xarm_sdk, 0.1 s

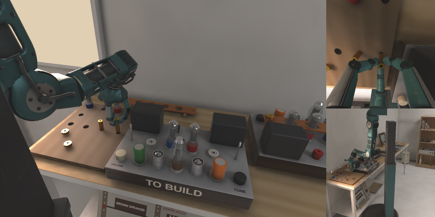R 364 -167 76, 0 0 -100, -80 -61 0, 10, tips 0 -13 152, 13 7 152, -11 6 152. Base. Camera -251 -203 497, 83 -19 -52, -21 -98 2
arm.set_servo_cartesian([364.3, -167.1, 76.2, -180.0, -0.2, -52.7])
arm.set_gripper_position(57)
arm.move_thumb(0.0, -12.6, 151.8)
arm.move_index(12.9, 7.4, 151.8)
arm.move_middle(-10.7, 6.2, 152.3)
base.move(0.0, 0.0, 0.0)

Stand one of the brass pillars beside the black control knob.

arm.set_servo_cartesian([361.3, -167.0, 119.1, -180.0, -0.2, -56.7])
arm.set_gripper_position(0)
arm.move_thumb(0.0, -2.9, 146.7)
arm.move_index(-0.4, -0.2, 144.3)
arm.move_middle(2.8, -1.5, 145.1)
